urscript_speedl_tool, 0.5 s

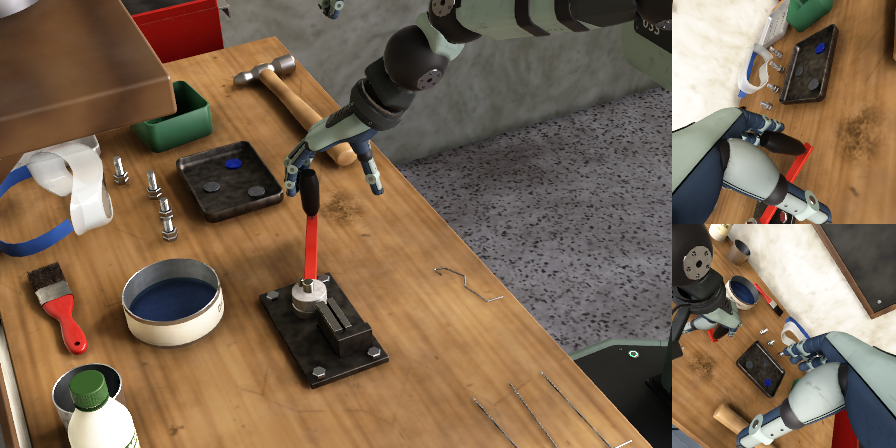R 10 495 1102, 0 100 0, -92 0 -40, 81, tips 13 -10 103, 18 89 104, 3 90 105, -11 90 102. L -39 672 972, -3 100 -6, 98 1 -20, 81, tips 13 10 103, 18 -89 104, 3 -90 105, -11 -90 102. Camera 1650, -4 60 80, 100 6 0

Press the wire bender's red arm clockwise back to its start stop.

speedl(in_tool([0.001, 0.000, 0.000, 0.00, 0.00, 0.00]), a=5) # right
rq_move(0) # right
set_thumb([0.000, 0.000, 0.000]) # right
set_index([0.000, 0.000, 0.000]) # right
set_middle([0.000, 0.000, 0.000]) # right
set_ring([0.000, 0.000, 0.000]) # right
speedl(in_tool([-0.031, 0.148, 0.002, 0.07, -0.20, 0.66]), a=5) # left
rq_move(0) # left
set_thumb([0.000, 0.000, 0.000]) # left
set_index([0.000, 0.000, 0.000]) # left
set_middle([0.000, 0.000, 0.000]) # left
set_ring([0.000, 0.000, 0.000]) # left
